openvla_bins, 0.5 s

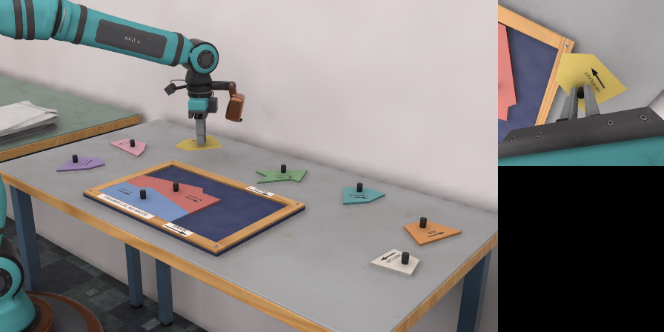R -129 -73 1619, 0 93 36, 7 -36 93, 13. Camera 586, 0 -93 -36

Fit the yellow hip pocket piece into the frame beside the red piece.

120 132 118 129 61 102 0
